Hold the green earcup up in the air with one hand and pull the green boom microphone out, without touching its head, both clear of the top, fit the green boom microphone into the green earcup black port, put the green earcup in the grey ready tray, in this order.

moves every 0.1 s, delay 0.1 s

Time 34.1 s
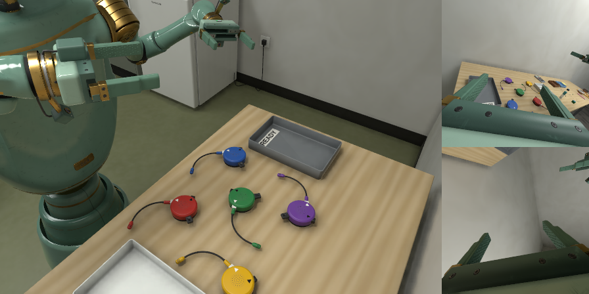C541 R470560367591507540460500592110e371557291 L507595463542506409411482458110e422627524

hold
Le503507495
Le508517486
Le512523480
L499499500e514523477
Le516522477
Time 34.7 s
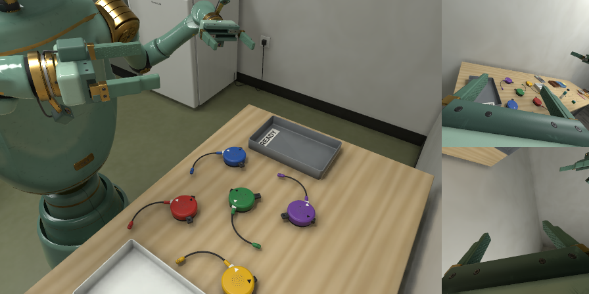C541 R470560367591507540460500592110e371557291 L507595463542506410411482457110e426636516

R500500499497499499460 L501501495501501501472e517515483
R502503495491496498460 L507506485504503504500e519502497
R503506492486493496460 L512510474508505507500e523490509
R503507491484492496460 L514514466512505509500e529483514
R504507491483492496468 L514517460514504510500
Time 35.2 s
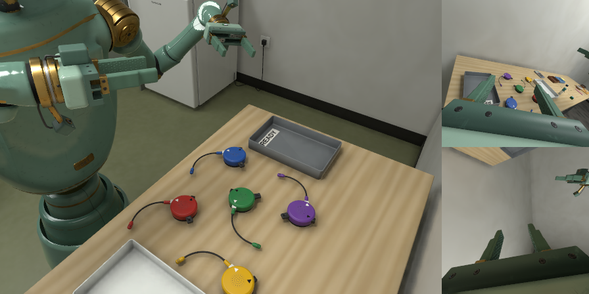C541 R471562364589510545454516587037e368555291 L511599455537517408411479460082e435638514

R504506492483492496500 L512519457515503510500
R503507491483492496500 L510520454517502509500
R503507491484493496500 L508520452517499509500
R503507491484493496500 L506520451516496508500
R503507492484493497500 L504519454515493506500e548466494
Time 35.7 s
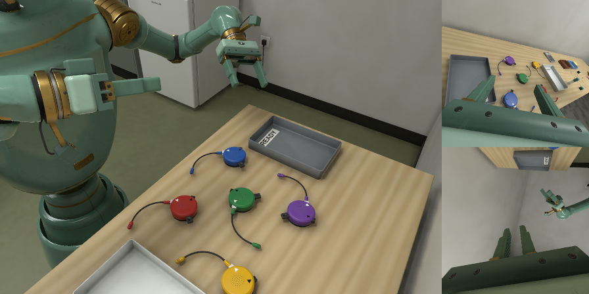C541 R473567359582520554444548568020e365544295 L517611427528552419415475455082e463619520

R503506492485493497500 L501517458513490505500e547466487
R503506492485493497500 L499515463511488505500e543473480
R503507492485493497500 L499515466510487504500e538491467
R503507492485493496500 L498514468509486503500e533506456
R504507491484493496500 L496514467508485503500
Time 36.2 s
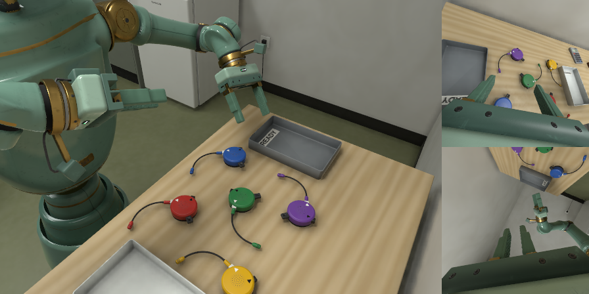C541 R475571354576531557440568543020e367537300 L518620407538570440430480432082e485611505

R503506492485493497500 L495511470507485502500e527498456
R502505493488494497500 L495508476505487502500e527474470
R502504494489495497500 L495507481504489501500e527456478
R502505494488495497500 L496508483505488501500e525450475
R502505493488495497500 L497508483505487502500e521452468
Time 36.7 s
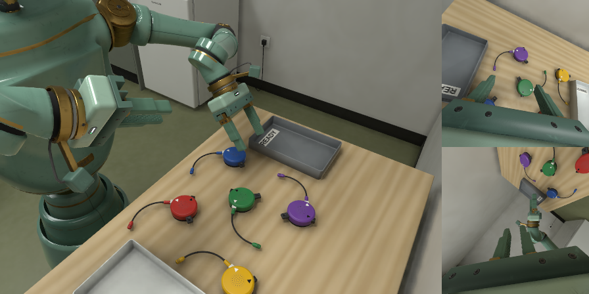C541 R477574350572541557441579517020e369534302 L516625393549577459450486415082e500596486

R502506492487494497500e505501500 L496508483505486502500e517460463
R503506491485493496500e505504499 L494510482505484502500e512468454
R504507490484493496500e506502500 L493511481505483502500e507477449
R504507490484493496500e506502500 L492511481505483502500e502483448
R504506490484492496500e506505498 L491512481505483502500e498484448
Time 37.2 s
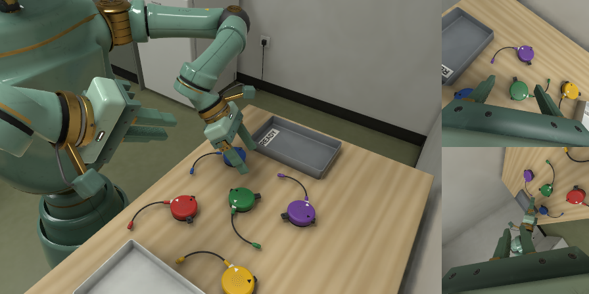C541 R479578345568551553447584486020e372535302 L513632383555582482479493402082e506580461

R503507489483492496500e506504498 L490513481505482502500e494485449
R503507489483493496500e505504499 L491514483505483501500e490488452
R504507490484493496500e506503499 L493517489503486500500e491494463
R504506490484492496500e506504499 L495517493501489499500e492499474
R504506490484493496500e505504499 L497511497500493499500e495500485
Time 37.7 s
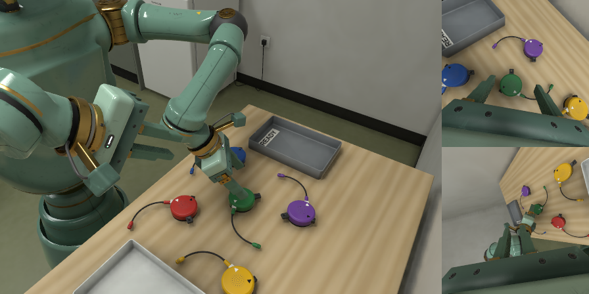C541 R481581340565561546457579456020e375537301 L510640376556583504507500400082e502575441

R504506491486494497500e505504499 L498505499e497498492
R502503495492497498500 Le499496496
L500499500500500500500
R499499500500500500500
hold
